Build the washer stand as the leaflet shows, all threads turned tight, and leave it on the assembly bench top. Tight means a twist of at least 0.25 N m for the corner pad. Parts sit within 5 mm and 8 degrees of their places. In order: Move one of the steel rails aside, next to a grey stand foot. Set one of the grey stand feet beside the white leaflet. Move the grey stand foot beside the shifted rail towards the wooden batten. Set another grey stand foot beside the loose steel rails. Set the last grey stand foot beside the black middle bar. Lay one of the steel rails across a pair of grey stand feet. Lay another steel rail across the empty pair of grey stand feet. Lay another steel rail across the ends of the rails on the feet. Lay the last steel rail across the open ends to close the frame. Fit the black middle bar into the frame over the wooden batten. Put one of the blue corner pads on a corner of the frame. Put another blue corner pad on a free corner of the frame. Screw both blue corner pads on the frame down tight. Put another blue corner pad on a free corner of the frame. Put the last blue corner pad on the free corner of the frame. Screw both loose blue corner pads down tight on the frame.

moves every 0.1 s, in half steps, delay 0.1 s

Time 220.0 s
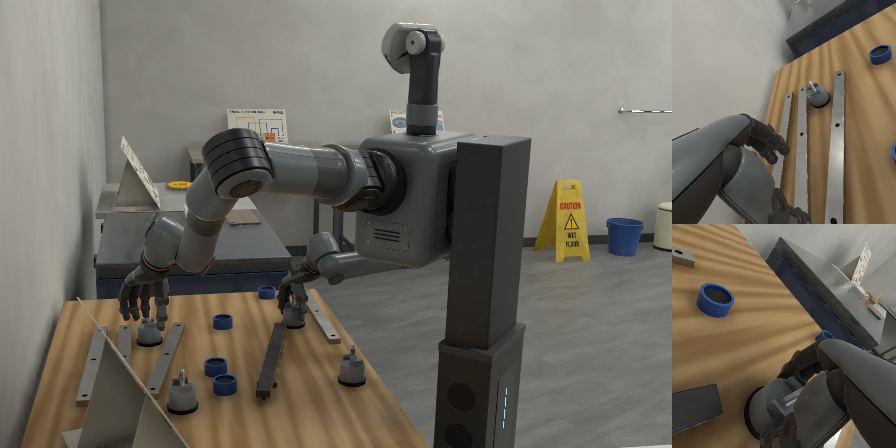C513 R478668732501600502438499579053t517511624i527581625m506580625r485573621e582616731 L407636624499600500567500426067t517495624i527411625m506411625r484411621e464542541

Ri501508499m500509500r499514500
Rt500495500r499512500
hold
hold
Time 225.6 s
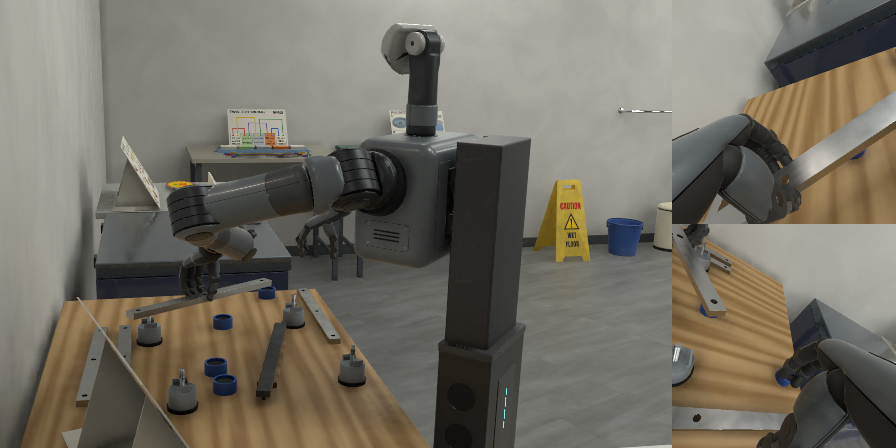C513 R492636768501600502403500523069t516504624i527589625m506589625r484589621e604574751 L425645698503600504567501425024t517472623i525432624m506431624r485431621e438571591

L527498542500546500500e494476533
L525500539500540498500
L521504538500522500500
L522510536
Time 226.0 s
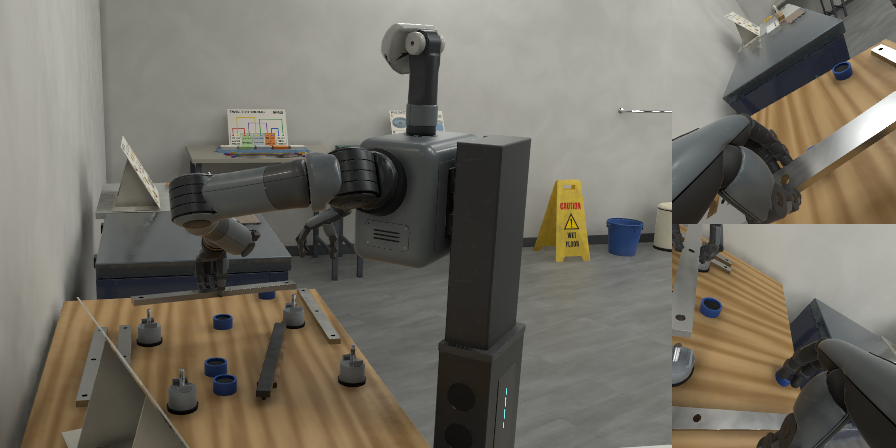C513 R493636768501600502403500523069t516504624i527589625m506589625r484589621e604574751 L430645706505600503542500409024t517472623i525432624m506431624r485431621e438567597

L516508520
hold
hold
hold
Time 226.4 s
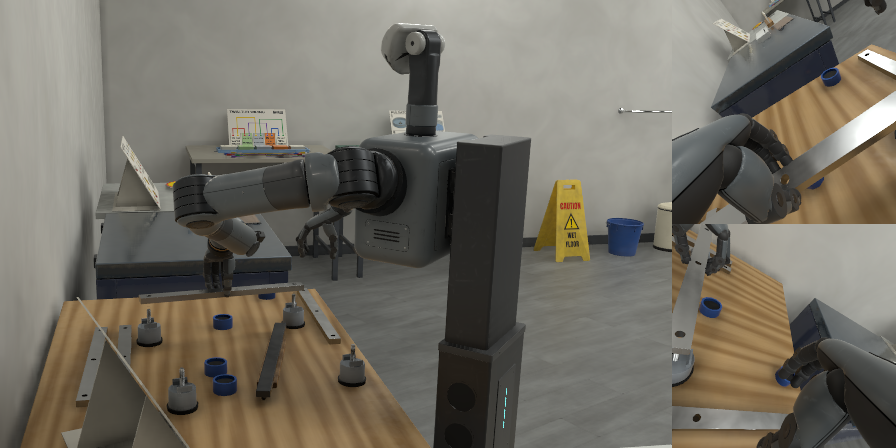C513 R493636768501600502403500523069t516504624i527589625m506589625r484589621e604574751 L433647711505600502540500408024t517472623i525432624m506431624r485431621e438569602

hold
L500504502500502498500
L498510501
L498514500501500496500
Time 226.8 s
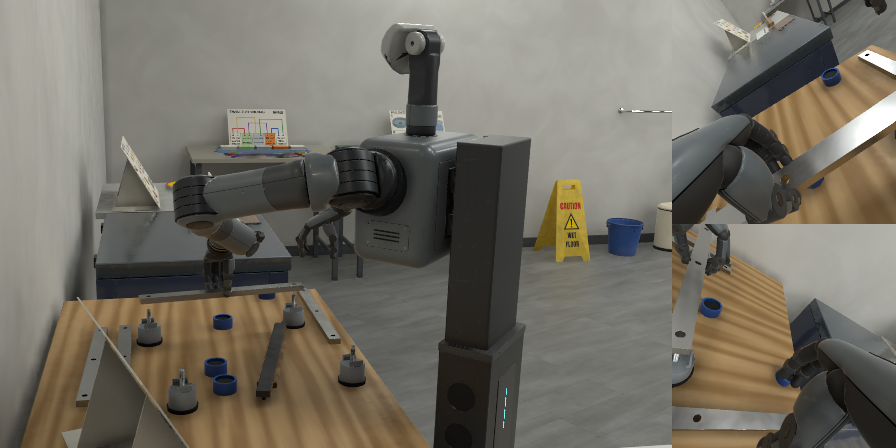C513 R493636768501600502403500523069t516504624i527589625m506589625r484589621e604574751 L433647711505600503539500408024t517472623i525432624m506431624r485431621e438569602

L498510500
L500504500
hold
hold
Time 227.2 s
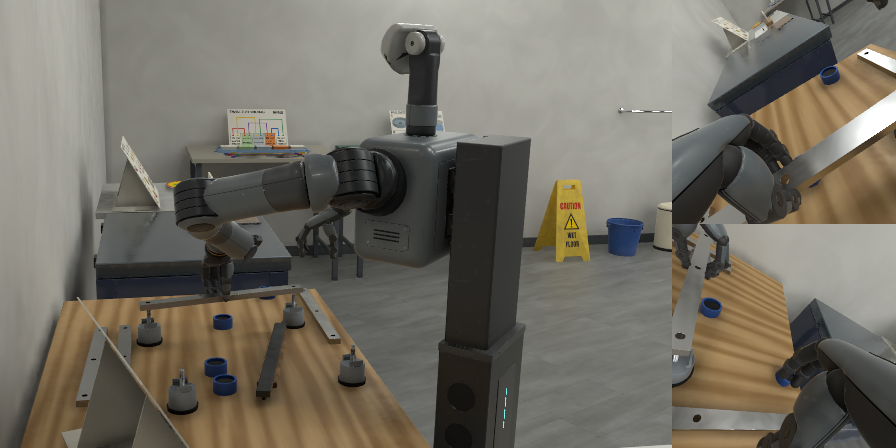C513 R492636768501600502403500523069t516504624i527589625m506589625r484589621e604574751 L432650711507600503539500408024t517472623i525432624m506431624r485431621e439571602

hold
L500500500
L500504500
L500506500
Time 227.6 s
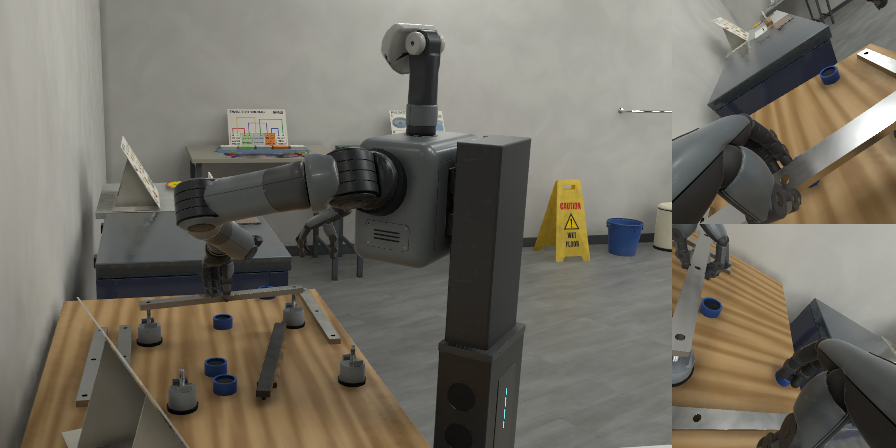C513 R493636768501600502403500523069t516504624i527589625m506589625r484589621e604574751 L433650711507600503539500408024t517472623i525432624m506431624r485431621e439571602

L502508499
L500508498
L500510500
L500508500
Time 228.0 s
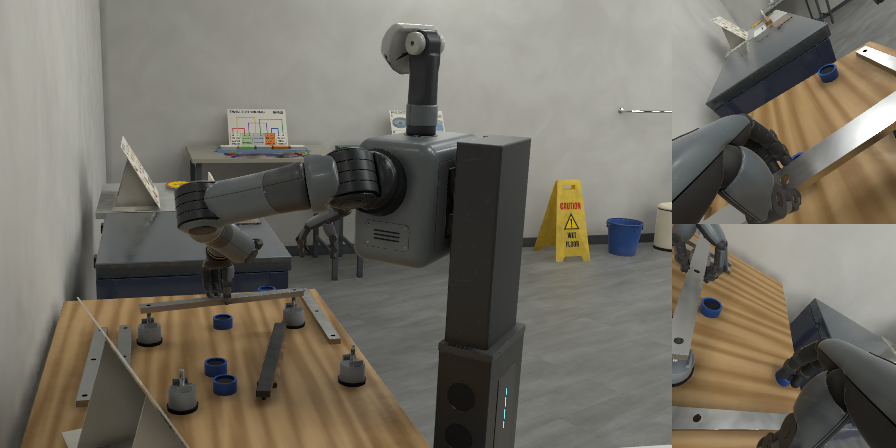C513 R493636768501600502403500523069t516504624i527589625m506589625r484589621e604574751 L433652711507600503539500408024t517472623i525432624m506431624r485431621e439573603

L502508500
L500508500
L500508498
L500510498
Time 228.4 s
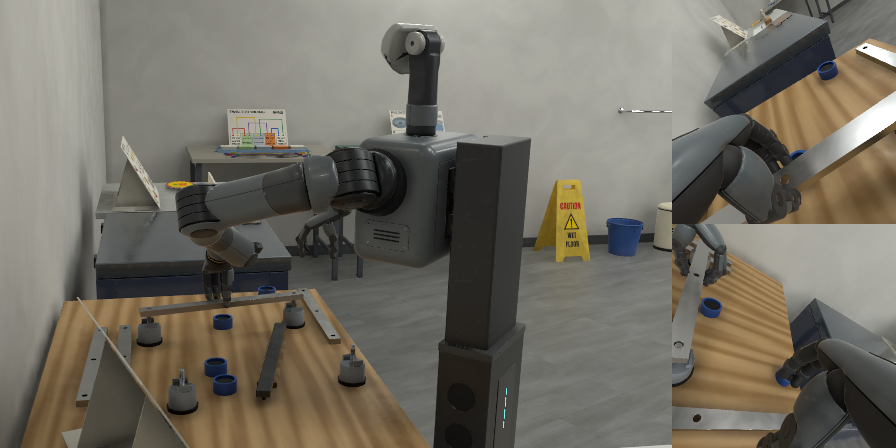C513 R492636768501600502403500523069t516504624i527589625m506589625r484589621e604574751 L433654712507600503539500408024t517472623i525432624m506431624r485431621e439574603

L502510500
L502508500t504473490m500509497r500503500
L500508500
L500508500
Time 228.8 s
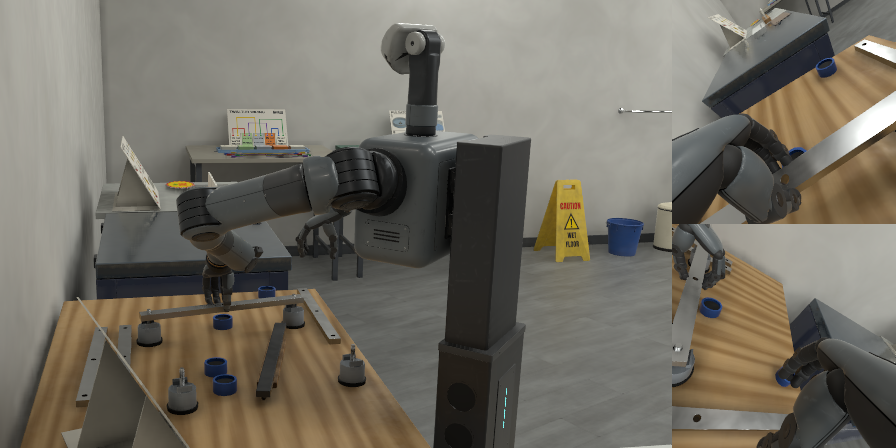C513 R492636768501600502403500523069t516504624i527589625m506589625r484589621e604574751 L433657711507600503539500408024t517472623i525432624m506432624r485431621e440576604

L500508498
L500508498
L500510500r500504499
L502510500
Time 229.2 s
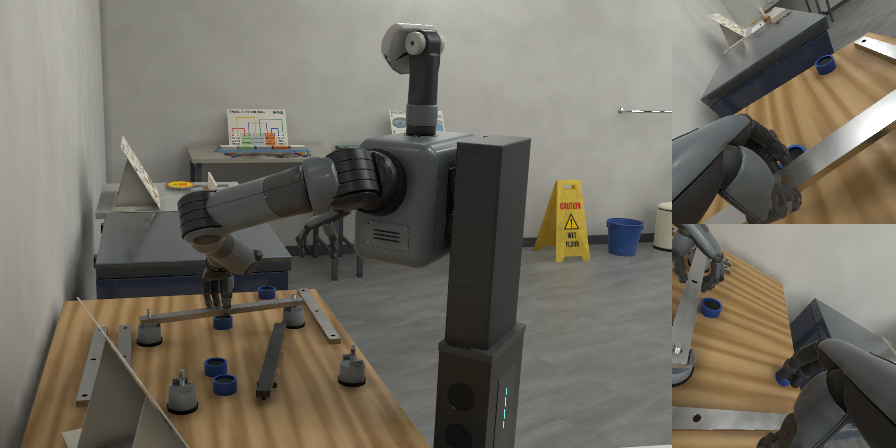C513 R492636768501600502403500523069t516504624i527589625m506589625r484589621e604574751 L433659711507600503539500408024t517472623i525432624m506432624r485431621e440577604

L502508500
L500506500
hold
hold
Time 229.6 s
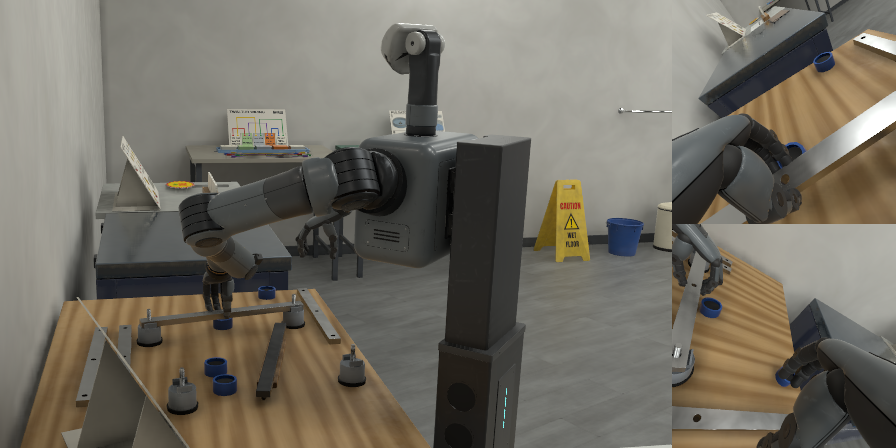C513 R493636768501600502403500523069t516504624i527589625m506589625r484589621e604574751 L433661711507600503539500408024t517473623i525432624m506432624r486432621e441579604

hold
L500500498t502486496i499508498m500504499r500502500
Lt499500500i500501500m500501500r500501500
Lt500501500i500499500m500499500r500499500
Lt500501500i500498500m500498500r500498500
Lt500501500i500498500m500497500r500497500
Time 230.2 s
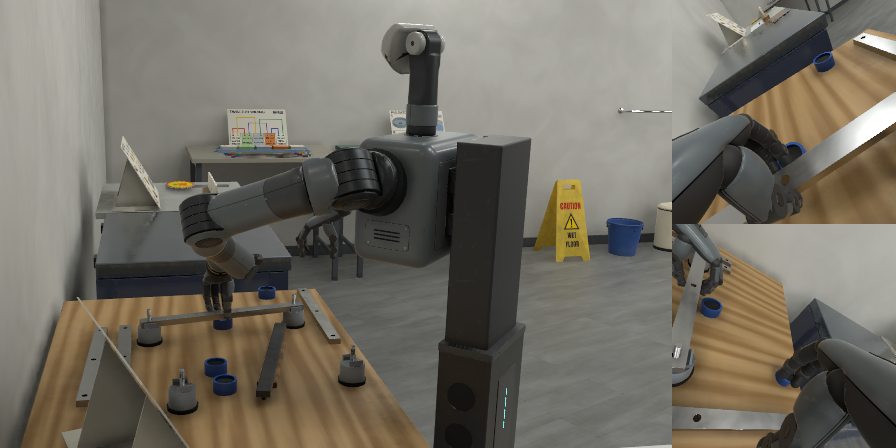C513 R493636768501600502403500523069t516504624i527589625m506589625r484589621e604574751 L433661711507600503539500408028t517475623i526431624m506431624r485431621e441579604

Lt500502500i500497500m500497500r500497500
Lt500509500i501493500m500493500r499493500
Lm500495500
Li500496500
hold
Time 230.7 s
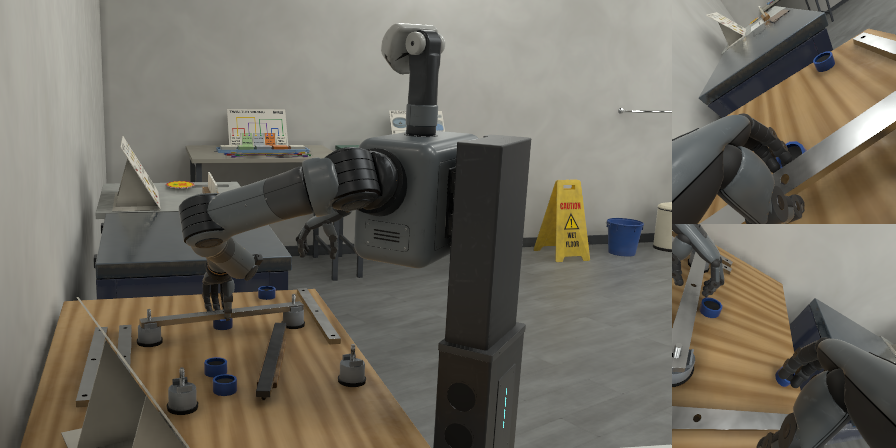C513 R493636768501600502403500523069t516504624i527589625m506589625r484589621e604574751 L433662711507600503539500408040t517481623i526424624m506424624r485424621e441579604

hold
Lt499500501
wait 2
R501518488498490500500 L500478498e494482500
R500538473496478499500t500503500i500496500m500497500r500497500 L498454491e486460488
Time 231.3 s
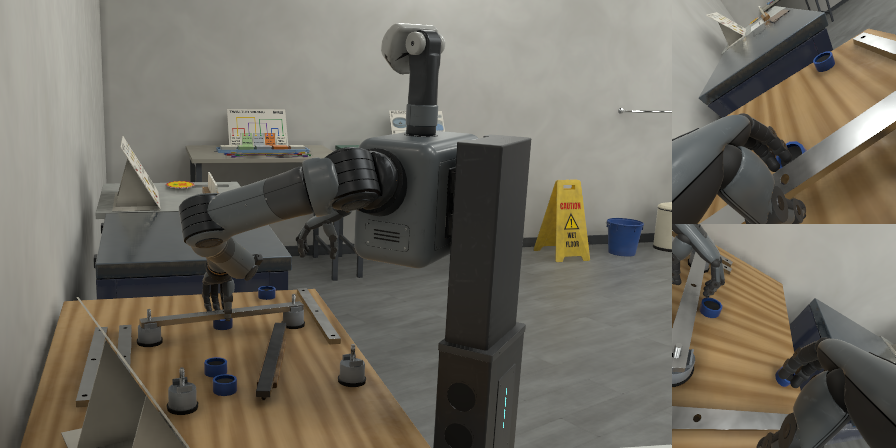C513 R493637767501600501402500521069t516504624i527589625m506589625r484589621e604574751 L433660711507600503539500408044t516484624i526423624m506424624r485423621e441578604

R502564457494462500500t500505500i499494500m500495500r500495500 L492428473e483448469
R501580447492450500500t500505500r500495500 L486418449498498501500e484438440
R501586447492448500500t500505500i499494500m500495499r500495500 L477424420498492501500e490440417
R500580451494454500500t500504500m500495499r500496500 L470446398498486501500e500450399
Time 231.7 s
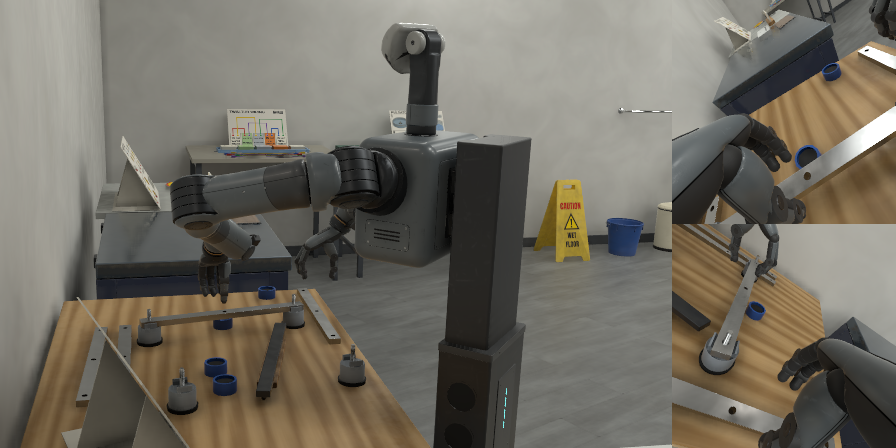C513 R493653757502600496401501488058t517509624i527583625m506584625r484584621e600579751 L430644701505600503541500409044t516484624i526423624m506424624r485423621e437566592

R501566461496472501500t500504500m500496500 L465466382498484501500e512462394
R502546476i500498500m500499500r500498500 L464482380497486503500e522468394
R503526488500498500500t501510500i500494500m500498500 L465490376497486503500e529464400
R501510496t500501500i500499500m500499500 L467492376498488501500
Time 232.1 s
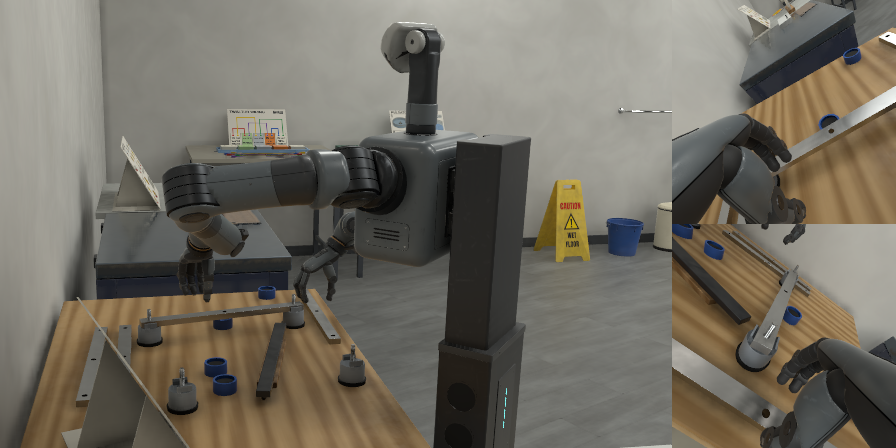C513 R493664751503600494403501475049t517514624i526579625m506581624r484581621e597585750 L422639676503600502551500414044t516484624i526423624m506424624r485423621e442558570

Ri500501500 L464490380498488501500
L464492378497486503500
Ri500502500 L464492378497486503500
L465492382498488501500
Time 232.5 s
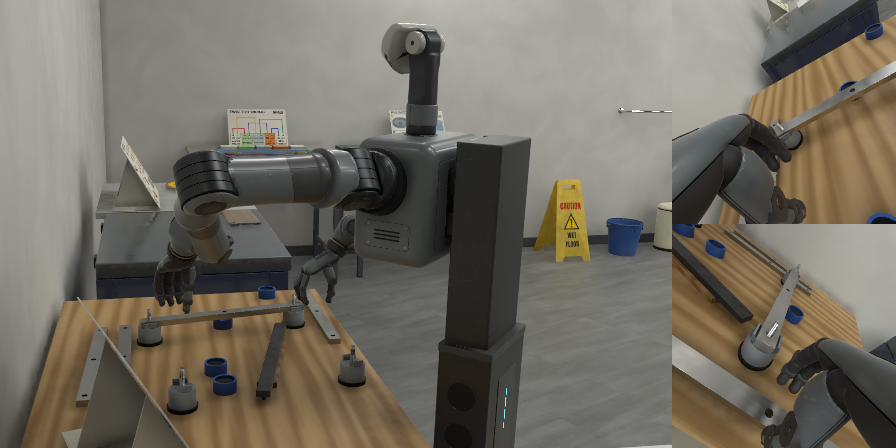C513 R493664751503600495403501475050t517514624i527579625m506580624r484580621e597585750 L414637649500600501559501420044t516484624i526423624m506424624r485423621e452550551

L468492389498488501500
L470494398498488501500
L477496420500490502500
L483496444500494502500
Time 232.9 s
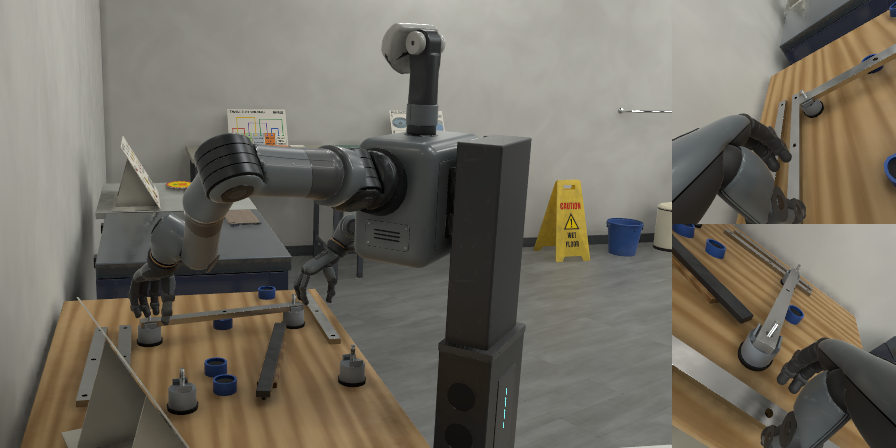C513 R493664751502600495403501475050t517513624i527580625m506580624r484580621e597585750 L409636629499600500565501424044t516484624i526423624m506424624r485423621e461544543

L490498473
L496500491
hold
hold
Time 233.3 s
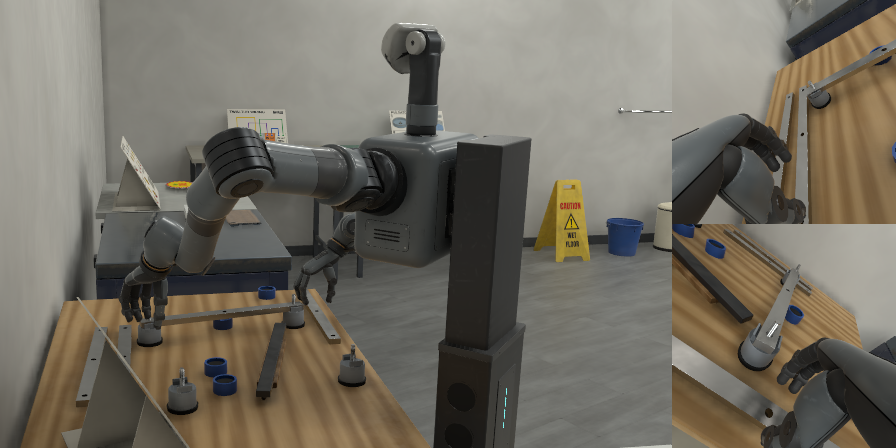C513 R493664751502600495403501475050t517513624i527580625m506580624r484580621e597585750 L407635624498600500567501425044t516484624i526423624m506424624r485423621e465541540

hold
R500516500
R500534500502500500500t500503500i500497500m500497500r500497500
R500542500t500505500i500495500m500495500r500495500
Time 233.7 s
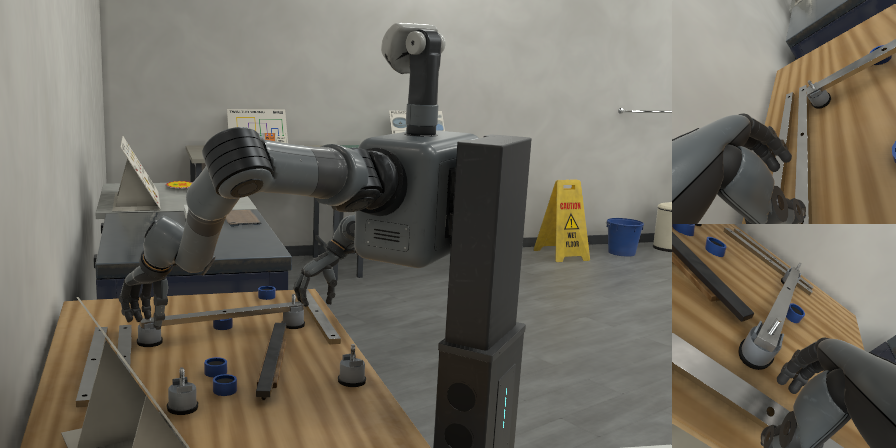C513 R493668752502600495403501475049t517514624i527579625m506579624r484580621e597587750 L407635624498600500567501425044t516484624i526423624m506424624r485423621e465541540

R500538498t500505500m500495500
R502522500t500505500i500495500m500495500r500495500
Rt501500500i500499500m500500501
Rt501506499i500496500m500498500
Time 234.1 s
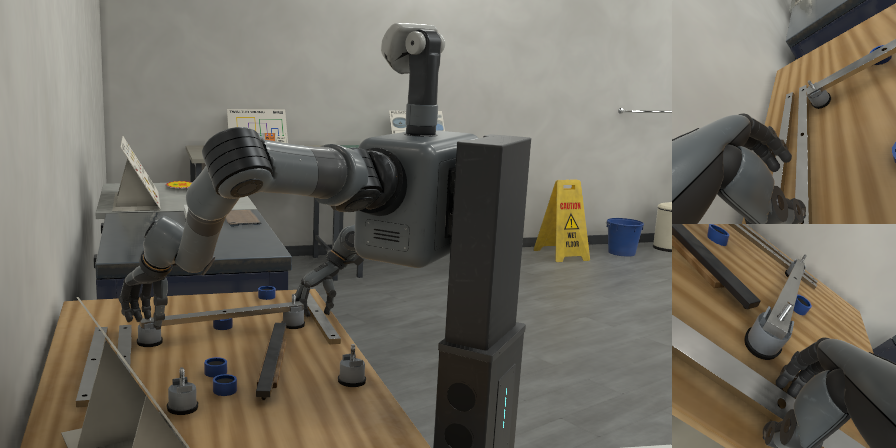C513 R493673752502600495403501475039t517519624i526574625m506574624r485575621e596590749 L407635624498600500567501425044t516484624i526423624m506424624r485423621e464541540

R500500500t501514498i499493499m500496499r501495500
Rt501524494i499487497m500493498r500495500
Rt502529490i499483495m500490497r501494500
Ri499484496r500496499
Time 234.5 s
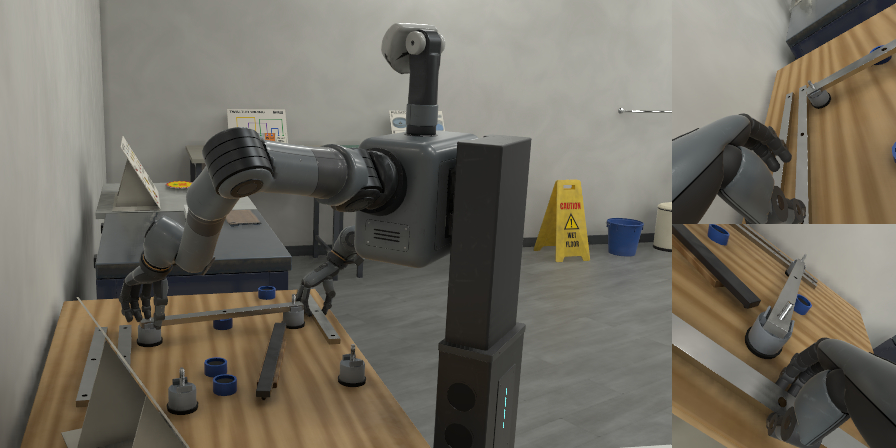C513 R493673752502600496403501475026t517528622i526569624m506570624r485570621e596590749 L407635624498600500567501425044t516484624i526423624m506424624r485423621e464541540

Rt503526491i499483495m500491498r500495499
Ri499482495
hold
Ri499483495
hold
R500496500
R500478498
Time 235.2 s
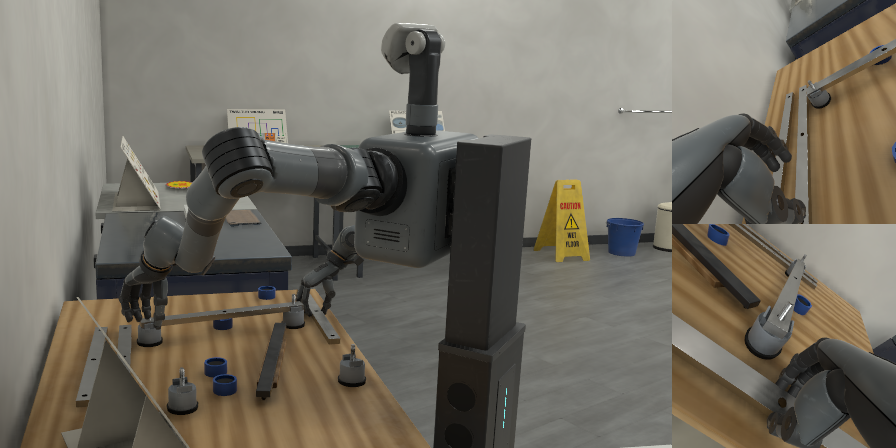C513 R493673752502600495403501475024t517528623i525568624m506569624r485569621e596590749 L407635624498600500567501425044t516484624i526423624m506424624r485423621e464541540

R499454496500500502500
R498424485
R497404472500498500500
R494408451500486500500
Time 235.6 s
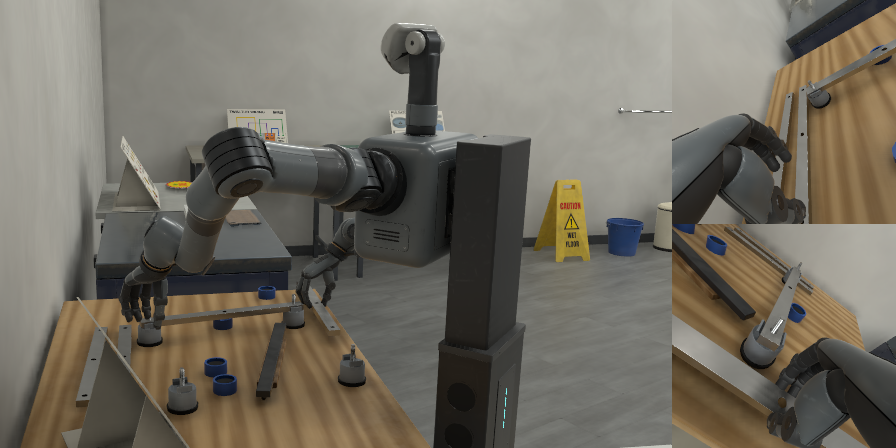C513 R493661749502600495403500475024t517528623i525568624m506569624r485569621e599582751 L407635624498600500567501425044t516484624i526423624m506424624r485423621e464541541

R488426431500472500500
R484446414500460500500
R481464403500454500500
R480482390498450500500
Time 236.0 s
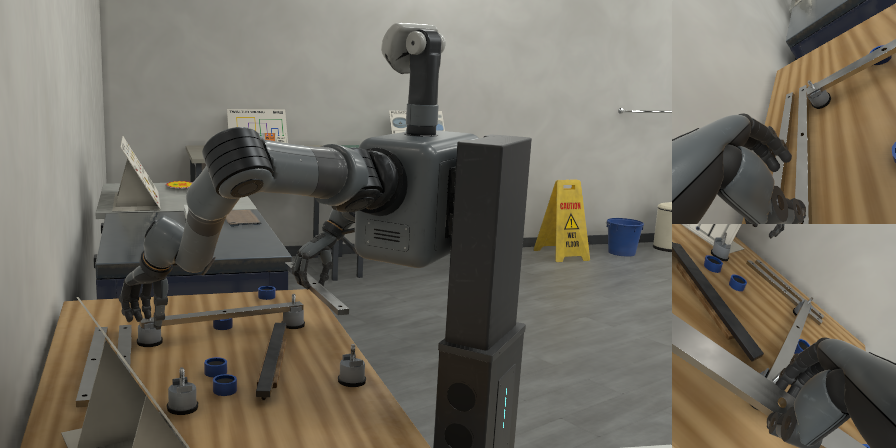C513 R490648737502600496409501458024t517528623i525568624m506569624r485569621e597579753 L407635624498600500567501425044t516484624i526423624m506424624r485423621e464541541

R480490380498450500500
R479494375500450500500
R479494375500452500500
R479494375500452500500
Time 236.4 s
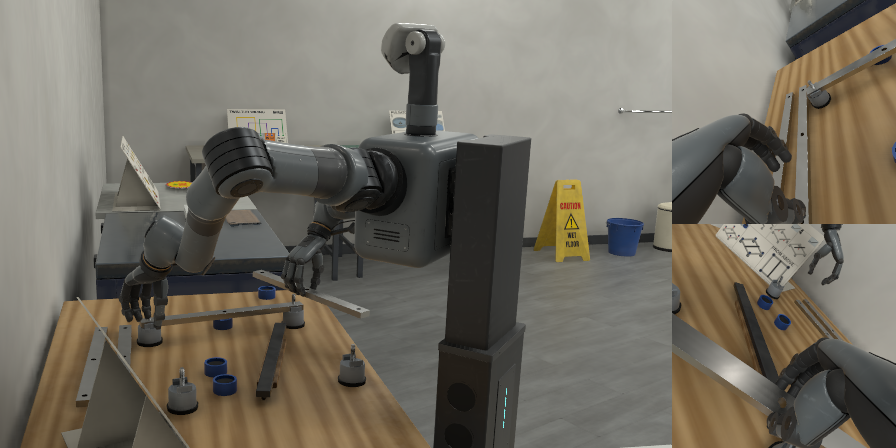C513 R485646709505600498434502425024t517528623i525568624m506569624r485569621e580590753 L407635624498600500567501425044t516484624i526423624m506424624r485423621e464541540

R479494375500452500500
R479494377498452500500
R479494377498452500500
R479494377500452502500
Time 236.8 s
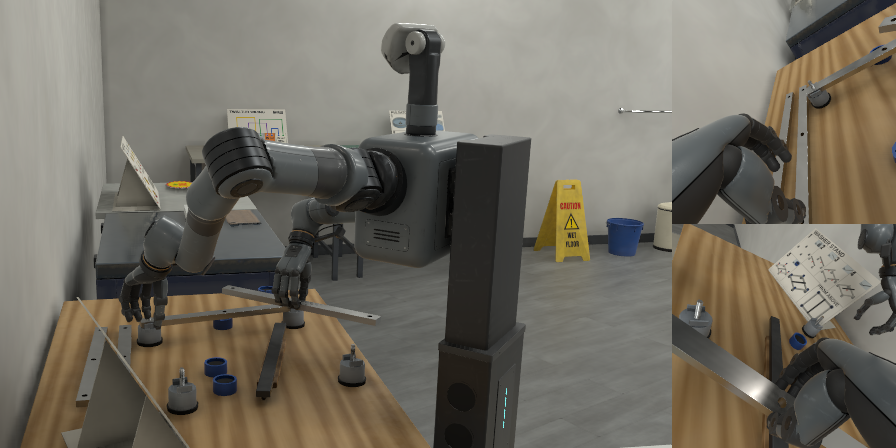C513 R481645685506600500460502408024t517528623i525568624m506569624r485569621e564597750 L407635624498600500567501425044t516484624i526423624m506424624r485423621e464541540

R481494378500452502500
R481494378498452500500t504527490r500496499
R481494378498452500500
R479496384500452502500
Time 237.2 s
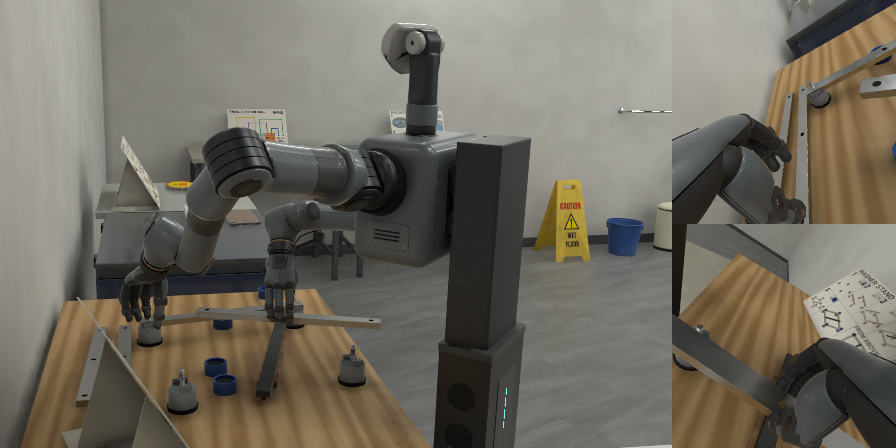C513 R476645659506600502495502400024t517528623i525568624m506569624r485569621e539602739 L407635624498600500567501425044t516484624i526423624m506424624r485423621e464541540

R483498395500452502500
R486498408500456502500
R488502423498464501500
R490508440498478500500
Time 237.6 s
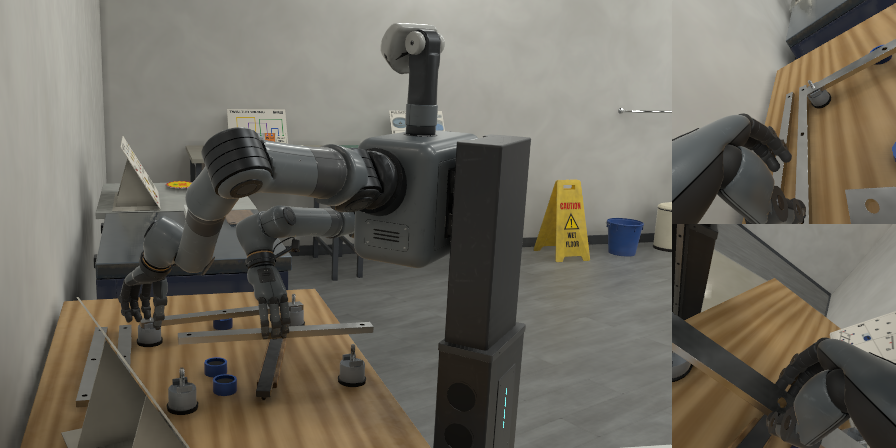C513 R472645635505600504531502405024t518528623i525568624m506569624r485568621e518600721 L407635624498600500567501425044t516484624i526423624m506424624r485423621e464541540

R492510457
R496506476500500502500
hold
hold
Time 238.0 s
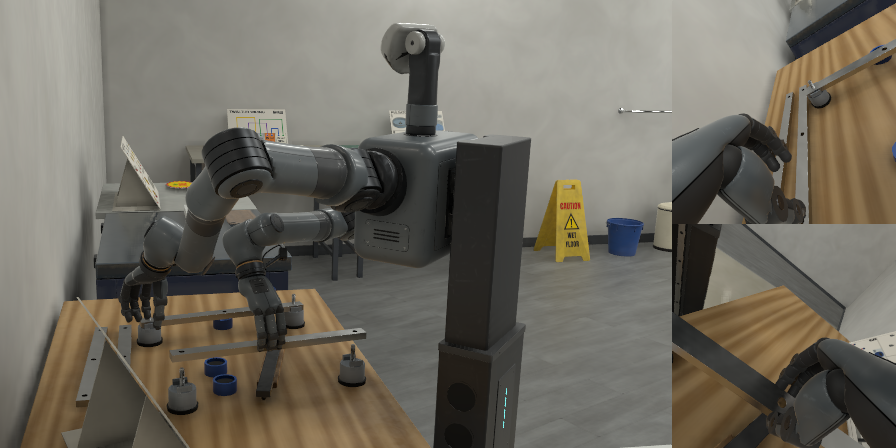C513 R470647626505600504540502408024t518528623i525568624m506569624r486568621e513599712 L407635624498600500567501425044t516484624i526423624m506424624r485423621e464541540

R501498502
hold
hold
R500504500
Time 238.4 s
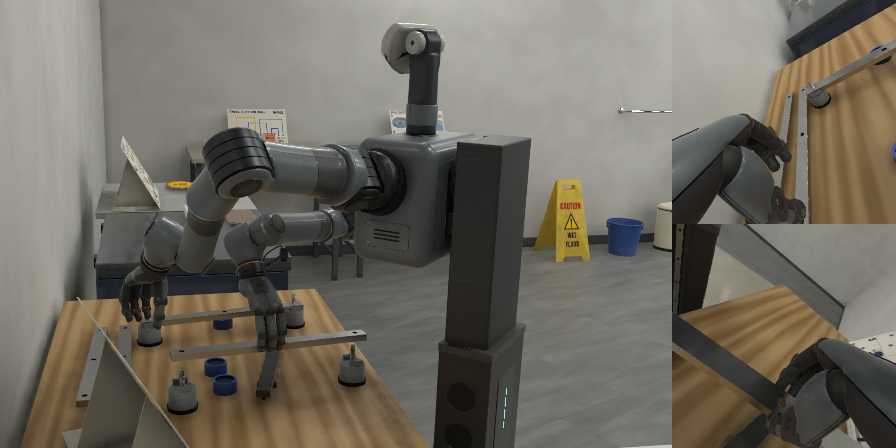C513 R470647626504600504540502408024t518528623i525568624m506569624r485568621e513599712 L407635624498600500567501425044t516484624i526423624m506424624r485423621e464541541

R500512500500498498500
R500516500
R498512500500498498500
R498506501
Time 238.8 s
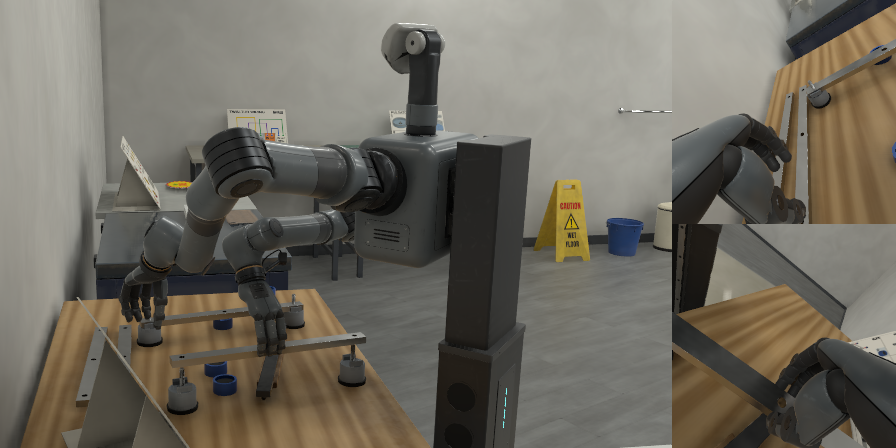C513 R470650626506600504541502409024t518528623i525568624m506569624r486568621e513600710 L407635624498600500567501425044t516484624i526423624m506424624r485423621e464541541

hold
hold
hold
R502500500
R502504500500498500500
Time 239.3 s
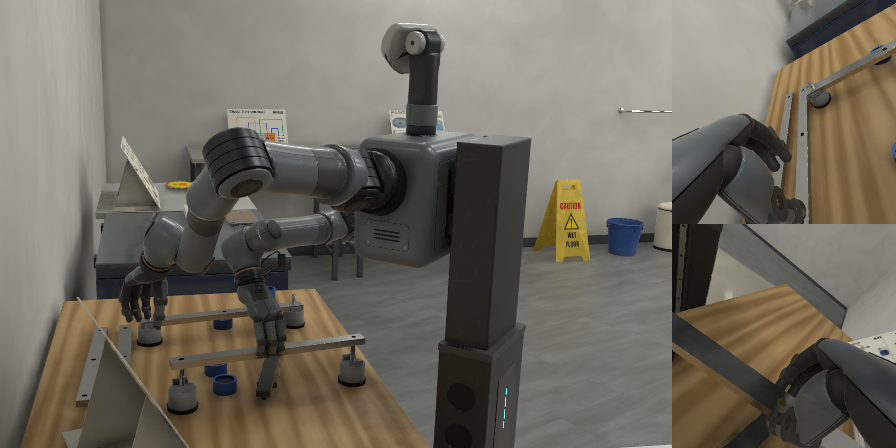C513 R470651626506600504541502409024t518528623i525568624m506569624r486568621e513600710 L407635624498600500567501425044t516484624i526423624m506424624r485423621e464541540

R502508500
R500508500
R500508500
R500508500
